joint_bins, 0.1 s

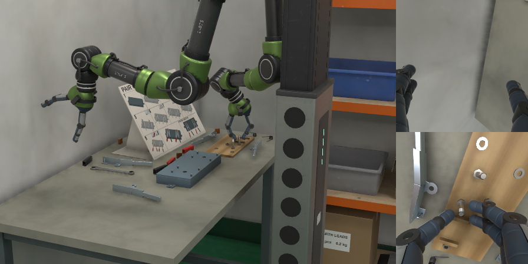R joints 34 -16 95 -35 -100 -61, 237 -401 847, 0 0 -100, 89 46 0, 20, tips 0 -19 146, 12 18 146, -12 18 146. L joints 0 8 97 0 -101 0, 621 221 1022, 71 0 -71, -71 0 -71, 126, tips 0 75 145, 12 -74 147, -12 -74 147. Torso joints 798. Base. Camera -558 1832 1549, 38 -88 -28, -92 -40 0

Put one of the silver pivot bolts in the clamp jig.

128 128 128 128 128 128 37 128 130 128 128 126 127 128 126 127 128 128 128 128 128 128 255 128 128 128 128 128 128 128 128 128 128 128 128 128
